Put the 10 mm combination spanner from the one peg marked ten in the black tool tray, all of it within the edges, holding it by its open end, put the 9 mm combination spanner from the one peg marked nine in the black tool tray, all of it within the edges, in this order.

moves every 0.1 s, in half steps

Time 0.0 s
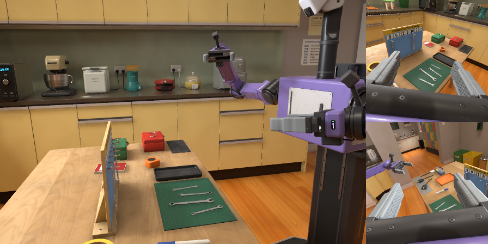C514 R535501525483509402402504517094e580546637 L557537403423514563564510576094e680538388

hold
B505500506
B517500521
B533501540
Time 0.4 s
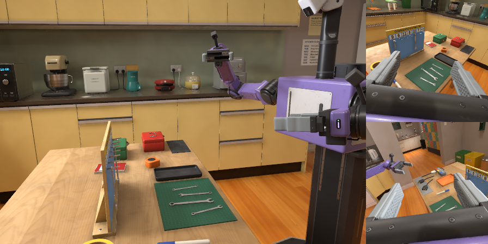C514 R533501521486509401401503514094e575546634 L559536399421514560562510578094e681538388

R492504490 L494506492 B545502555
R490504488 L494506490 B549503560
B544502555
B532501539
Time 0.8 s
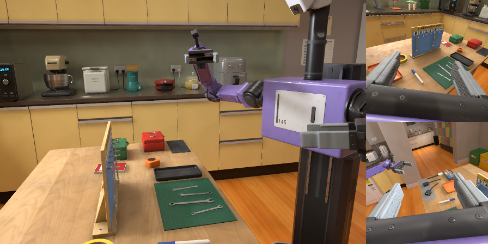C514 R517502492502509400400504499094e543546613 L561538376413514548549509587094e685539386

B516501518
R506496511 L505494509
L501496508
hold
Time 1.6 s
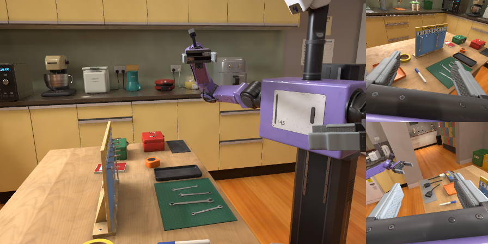C514 R516501489503509400400504497094e537546608 L562537375412514546547510588094e686538385

hold
hold
hold
R493514495504502511460
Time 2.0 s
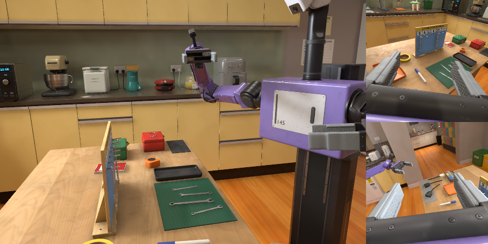C514 R516501489503509400400504497094e537546608 L562537375412514546547510588094e686538385

R485532490509506524460
R473558480518510541461
R463578474524512556500
R454594469532512568500
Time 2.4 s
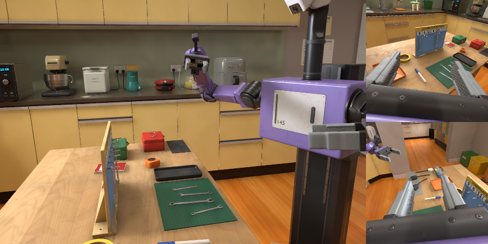C514 R511511486495519402402479501050e536546608 L562537375412514546547510588094e686538385

R448604468537512576500
R446608468543510579500
R444608467548506580500
R444606469553504579500
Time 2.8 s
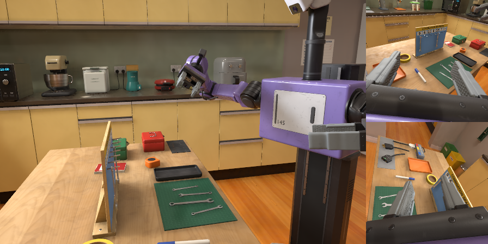C514 R502529481478536409421439495050e534542606 L562537375412514546547510588094e686538385

R444604471555500575500
R445602473560496572500
R445600475562494570500
R445598477567490567500
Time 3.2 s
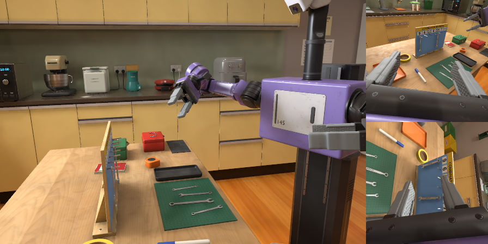C514 R493546476461551424453417468050e528535600 L562537375412514546547510588094e686538385

R442594479567488563500
R442590481572486558500
R444586481572484556500
R444582483577482550500
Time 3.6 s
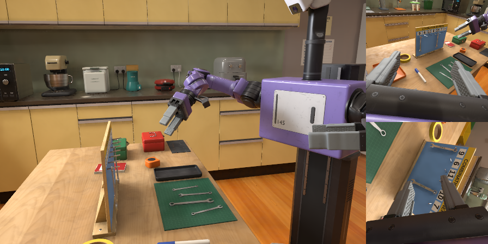C514 R484561472447563443485427433050e520525589 L562537375412514546547510588094e686538385

R444578485578480546500e463440397
R443574489581478541500
R447570492581476537500
R450558494578476530500
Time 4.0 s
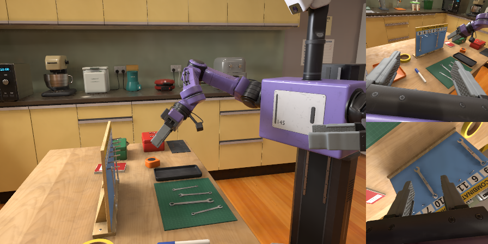C514 R474574470437570467510464407050e515515572 L562537375412514546547510588094e686538385

R456548497571480523500
R464534499556484517500
R474524500541488510500
R486512500523492506500
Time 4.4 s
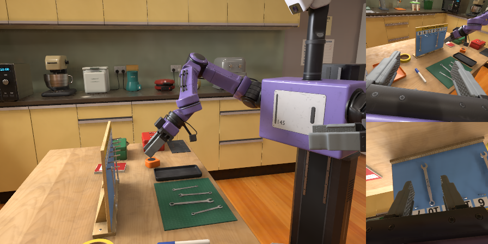C514 R468580470433572483521497402050e514509557 L562537375412514546547510588094e686538385

R494506501512498502500
hold
hold
hold
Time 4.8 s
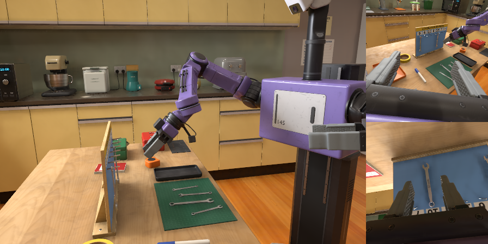C514 R468580470432572486521500402050e514508555 L562537375412514546547510588094e686538385

R488516498500500500484
R474534498
R454558495
R440572493
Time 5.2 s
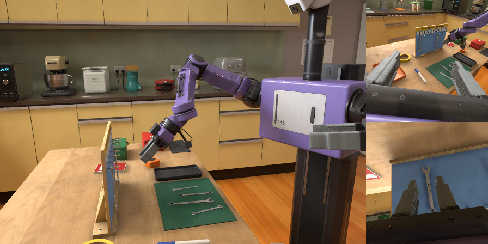C514 R463586469432572486521500402034e513510553 L562537375412514546547510588094e686538385

R431582491e476556472
R429582491
R430574491
R437562490
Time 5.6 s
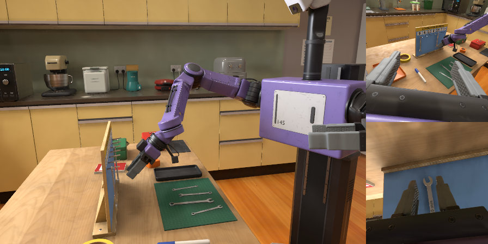C514 R451599468433573486521501402034e509520548 L562537375412514546547510588094e686538385

R449546492
R460532494
R474518496
R484510498
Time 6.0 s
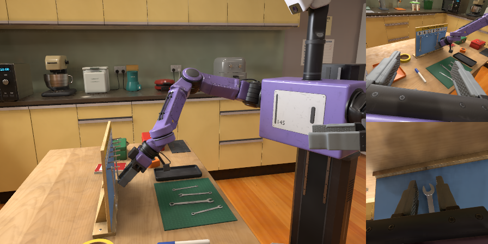C514 R445605467433572486521500402034e508525544 L562537375412514546547510588094e686538385

R492504499
hold
hold
hold
R500500500500498500466
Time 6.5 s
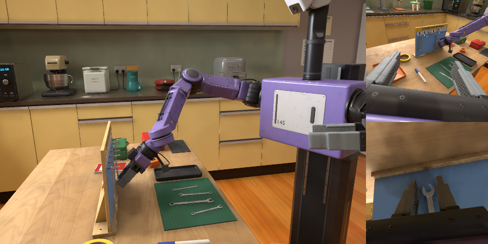C514 R444605466433572486521500402034e508525543 L562537375412514546547510588094e686538385

hold
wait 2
R500498500
R502496500
R508492501
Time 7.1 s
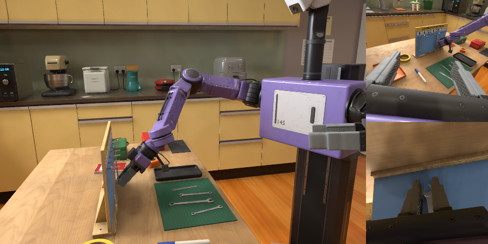C514 R444605466433572485522500402021e508525544 L562537375412514546547510588094e686538385

R517492505
R531492507
R541494510
R551492512
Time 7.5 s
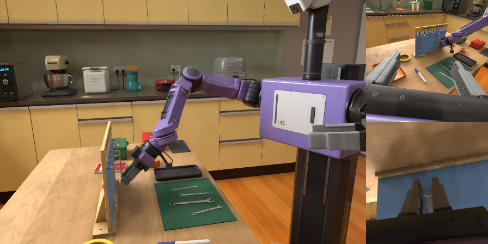C514 R448604467433572485522500402021e508523546 L562537375412514546547510588094e686538385

R557490513
R557488513492510499500
R549488513479524495500
R544488517461542492500
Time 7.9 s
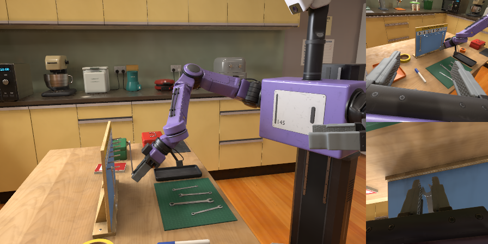C514 R458602470432572485517496402021e509520549 L562537375412514546547510587094e686538385

R543484525445558488500e499514548
R547482536431574485500e499522561
R549482548422584484500e501530573
R548482556418590483500e504534580
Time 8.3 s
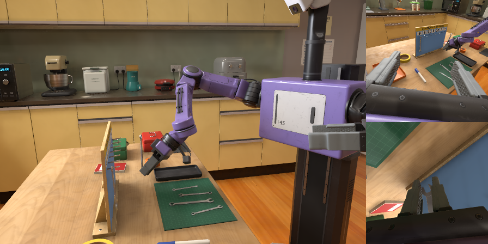C514 R465599475432572485479461410021e509523558 L562537375412514546547510587094e686538385

R545484564416592483500
R540486569414592481500
R537490574414592483500
R533492576412592482500
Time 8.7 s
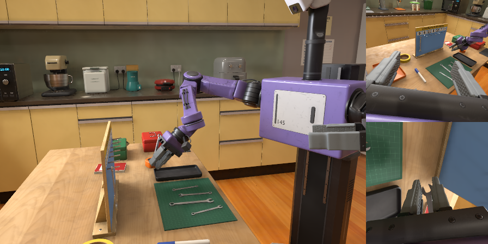C514 R473597486432572485437432462021e511530573 L562537375412514546547510587094e686538385

R531494578414592483500
R529498577414592483500
R525500577414592483500
R523506574414592483500
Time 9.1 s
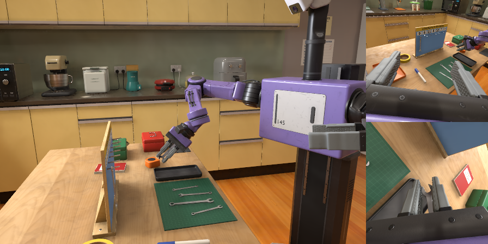C514 R478596499431571485429438534021e518537588 L562537375412514546547510587094e686538385

R518510569412590482500
R515516561416586483500
R511520550422580484500
R509522534435568486500
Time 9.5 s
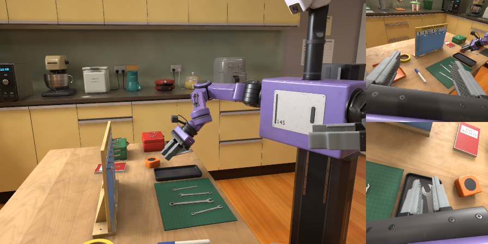C514 R480598510431570485456476586021e527542600 L562537375412514546547510587094e686538385

R503520519451552489500
R503516509469534493500
hold
hold
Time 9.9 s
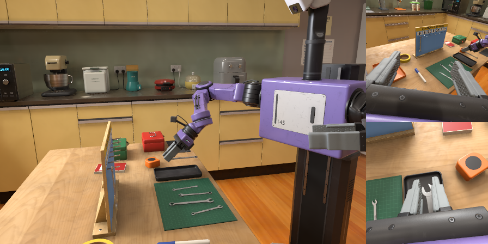C514 R481601512431570485478499598021e528543601 L562537375412514546547510588094e686538385

R500500500498502500500
hold
hold
hold
R492510499
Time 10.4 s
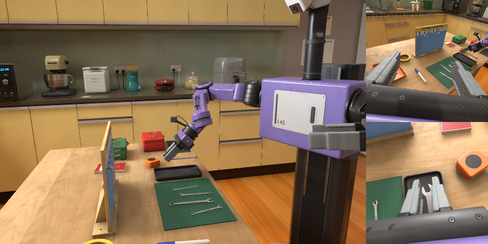C514 R481601512431570486479500598021e528543601 L562537375412514546547510588094e686538385

R482520497
R470538495
R466548495
R471554493
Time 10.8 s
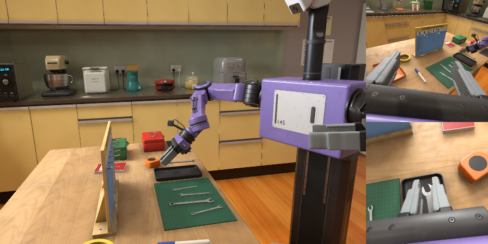C514 R477606512431570486479500598021e526543599 L562537375412514546547510588094e686538385

R479548495
R486538498
R494528499
R496518501
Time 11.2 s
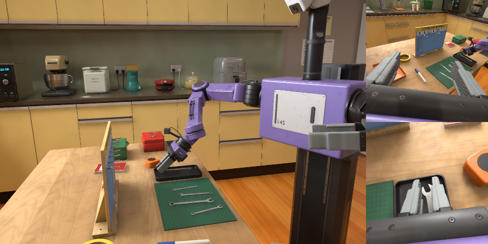C514 R474614511430570486479500598021e523543596 L562537375412514546547510588094e686538385

R500512500
hold
hold
R500500500
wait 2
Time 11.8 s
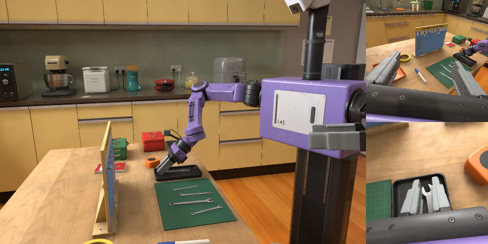C514 R474615511430570485479500598021e523543595 L562537375412514546547510588094e686538385

R500500500500500500510
hold
hold
hold
R502490498
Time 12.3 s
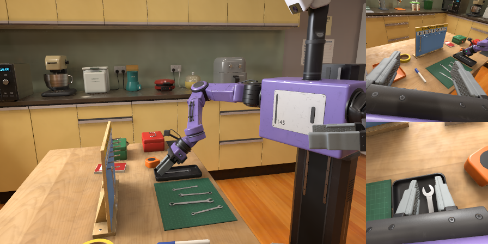C514 R474615511430570485479500598031e523543595 L562537375412514546547510588094e686538385

R503474494
R507452483506492501500
R509434467520480503500
R515424444539458508500
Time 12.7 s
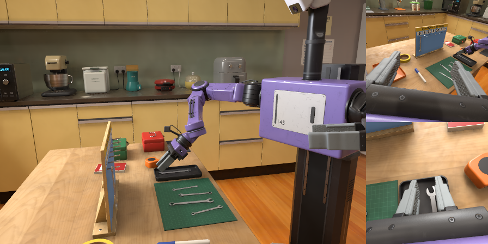C514 R474609509431571485475497597031e523542595 L562537375412514546547510588094e686538385

R516422422561438513500e458468443
R517426401576422518500
R517432387586414519500
R516436379588410520500
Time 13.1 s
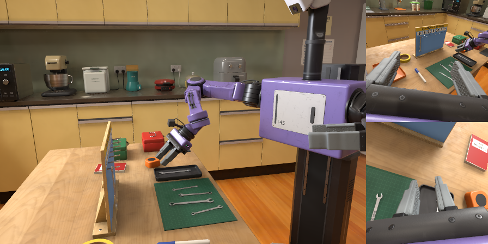C514 R477596494431570485443459571031e515535583 L562537375412514546547510588094e686538385

R515442375588410520500
R516446371586410519500
R514452369586412519500
R512456366586412519500
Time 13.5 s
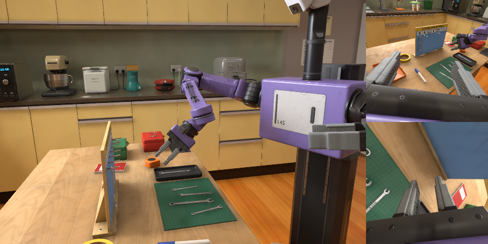C514 R480587472430570485428431507031e510522560 L562537375412514546547510588094e686538385

R511460364586412519500
R508464366586410519500
R506466365586410519500e534464370
R503470371588410519500e539476376
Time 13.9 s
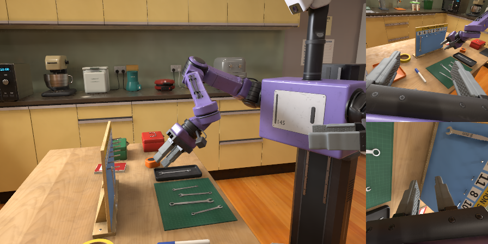C514 R481581450430570485451438439031e513512536 L562537375412514546547510588094e686538385

R499474376588410519500
R493482390584414519500
R486488409577422516500
R482494434563434514500
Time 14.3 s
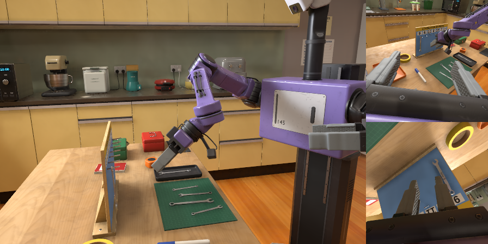C514 R481577430430570485496476403031e521510518 L562537375412514546547510588094e686538385

R480498460549448510500
R483502481533464507500
hold
hold
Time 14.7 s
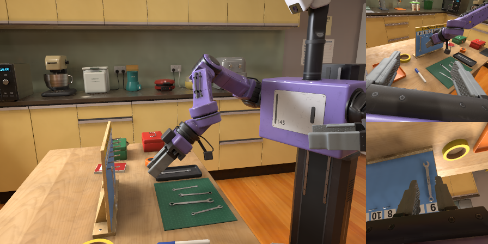C514 R478577425430570485521500402031e523511513 L562537375412514546547510588094e686538385

hold
hold
R488516500
R474536498
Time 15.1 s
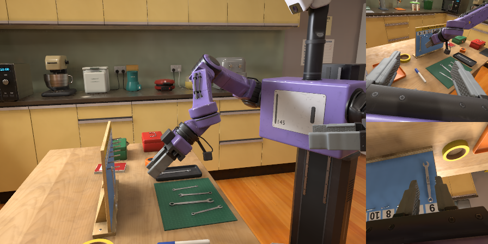C514 R477578425430570485522500402031e523512513 L562537375412514546547510588094e686538385

R455560493
R441576491
R431584489
R427584489
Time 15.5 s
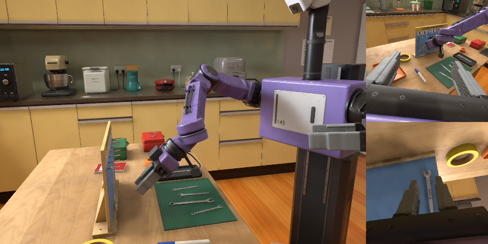C514 R467591423430570485521500402031e521521509 L562537375412514546547510588094e686538385

R431576487
R437564488
R449546490
R461532492
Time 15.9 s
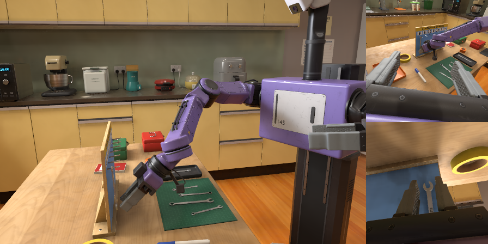C514 R457601421431570485521500402031e522533505 L562537375412514546547510588094e686538385

R474520496
R484512498
hold
R496502499
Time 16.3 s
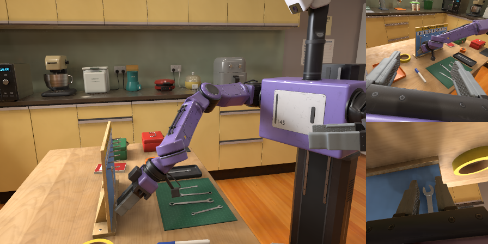C514 R454603421430570485521500402031e522537503 L562537375412514546547510588094e686538385

R498500500
hold
hold
R500500500500500500469
hold
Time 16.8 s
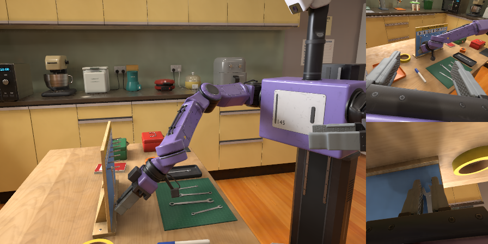C514 R454603421430570485522500402019e522537503 L562537375412514546547510588094e686538385

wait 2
R500498500
R502496500
R506492501
R514492504
R523492506
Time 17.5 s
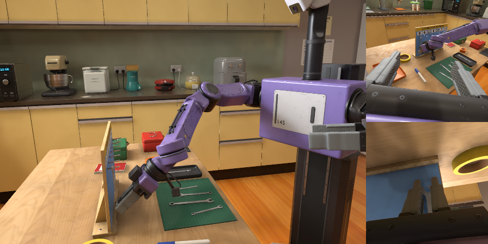C514 R455603421430570485522500402019e522536503 L562537375412514546547510588094e686538385

R535494509
R545492511
R552492514
R556490515498504500500
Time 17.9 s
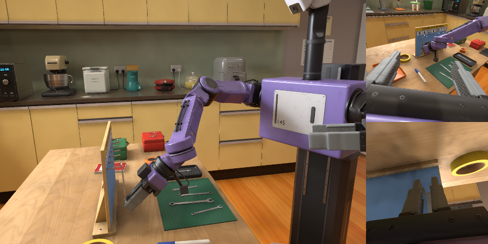C514 R462601422430570484522500402019e521531506 L562537375412514546547510588094e686538385

R556488517486514496500
R549486522471530493500
R547484539451550489500
R546482560436566484500e470472562
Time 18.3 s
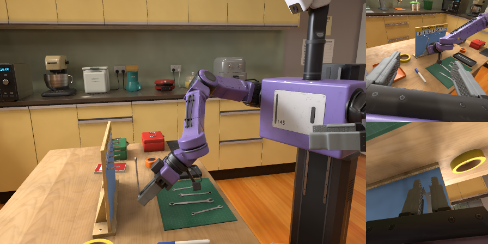C514 R471599426430570484508486401019e520525510 L562537375412514546547510587094e686538385

R545484588424578480500e460474587
R542484608418586479500e457478607
R536486623414590479500e457490621
R529488630412592479500
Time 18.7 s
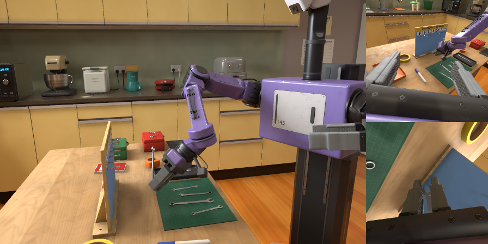C514 R478596442431571485462446425019e513521526 L562537375412514546547510587094e686538385

R524494637412592479500
R519496640412592479500
R517500642414594479500
R513500642414594479500
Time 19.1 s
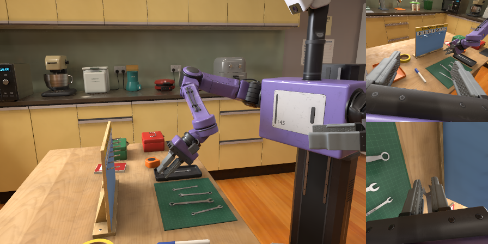C514 R482595465432571484430430488019e508524551 L562537375412514546547510587094e686538385

R511506641414594479500
R507508639414594479500
R506514632414594479500
R503516624416594479500
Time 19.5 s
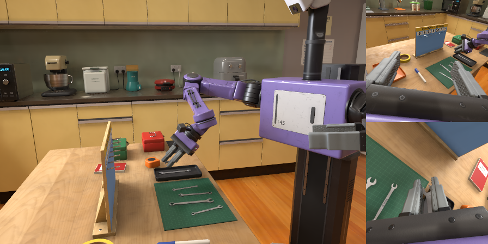C514 R483596488433572484434451557019e512533576 L562537375412514546547510587094e686538385

R502522606424588480500
R499524583432578484500
R500524555447562488500
R499520530459546490500
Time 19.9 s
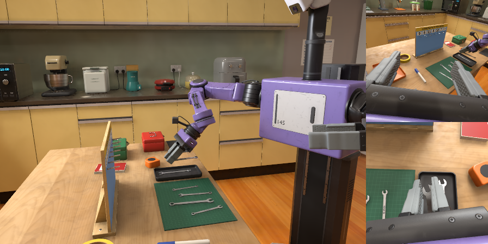C514 R484600503433573485468489594019e521540593 L562537375412514546547510587094e686538385

R500514512477526494500
R499506504
hold
hold
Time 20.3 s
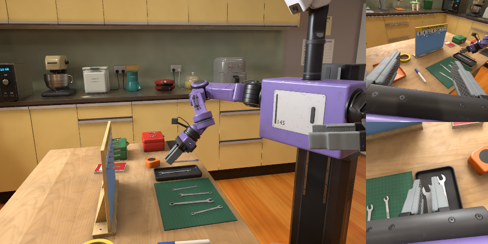C514 R484602505433573486479500598019e522541594 L562537375412514546547510588094e686538385

R496518499
R490536498
R488554496
R488560496
